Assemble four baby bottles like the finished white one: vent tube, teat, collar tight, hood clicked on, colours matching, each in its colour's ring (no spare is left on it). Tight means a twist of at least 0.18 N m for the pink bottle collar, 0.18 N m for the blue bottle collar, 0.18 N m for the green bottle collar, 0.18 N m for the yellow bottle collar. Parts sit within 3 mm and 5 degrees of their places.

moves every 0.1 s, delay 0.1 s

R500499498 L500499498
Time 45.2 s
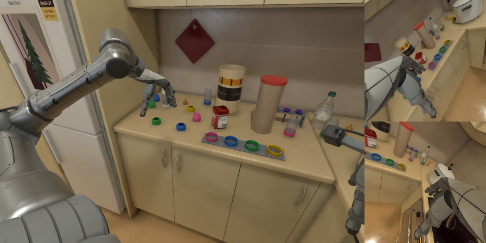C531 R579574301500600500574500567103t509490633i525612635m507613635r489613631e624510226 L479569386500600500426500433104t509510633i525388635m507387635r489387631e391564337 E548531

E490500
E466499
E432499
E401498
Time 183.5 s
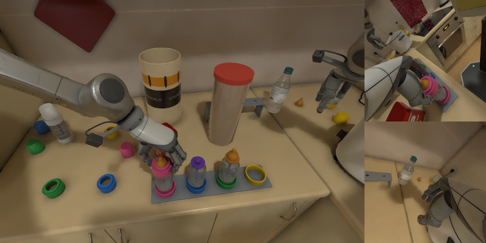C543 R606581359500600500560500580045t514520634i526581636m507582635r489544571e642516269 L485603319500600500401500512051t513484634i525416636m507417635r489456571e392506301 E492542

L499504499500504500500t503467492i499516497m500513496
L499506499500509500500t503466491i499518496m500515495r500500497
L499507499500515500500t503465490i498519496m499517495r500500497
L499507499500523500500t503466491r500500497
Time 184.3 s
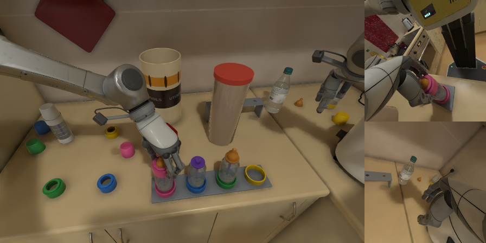C543 R606581360500600500560500580045t514520634i526581636m507582635r489544571e642516270 L485604319501600501435500576047t513481634i526418635m506418634r489456564e401517311 E492542

L499507499499555501500t503465490r500499497
L498507498500555501500t503465491
L498507498501555501500t503465491r500499499
L498507499500555502500t503465491r500499499e549500511
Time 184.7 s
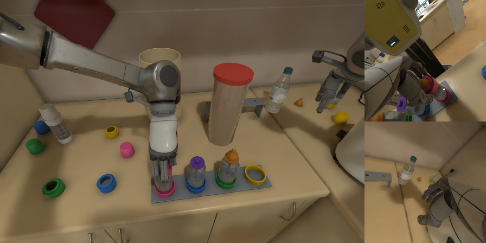C543 R605581359500600500560500580045t514520634i526581636m507582635r489544571e642516269 L485604319502600501512499599047t513481634i526418635m506418634r489454561e419519318 E492542

L498507499500555502500t503465490e547497507
L498507499501556501500t503465490e541494503
L498507499501556501500t503465490e535493500
L498507499501555502500t503465491e530491498
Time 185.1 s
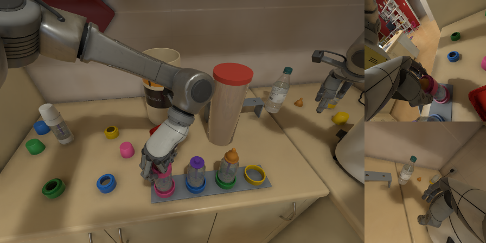C543 R605581360500600500560500580045t514520634i526581636m507582635r489544571e641516270 L485604319501600500582499557047t513482634i526418635m506418634r489454560e434515319 E492542

L498507499501555502500t503465491e524489497
L498507500500556501500t503465491e516488496
L498507500500555501500t503465490e509488495
L498507500501555501500t503465491e502487494
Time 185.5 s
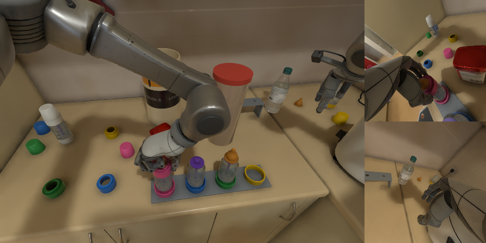C542 R605581360500600500560500580045t514520634i526581636m507582635r489544571e641516270 L484605319501600500598499478047t513482634i526418635m506419634r489454560e440508317 E492542

L498507500501555501500t503465491e495486494
L498506500500555500500t503465491e486487493
L498506500500556500500t503465491e477488492
L498506500501556500500t503465491
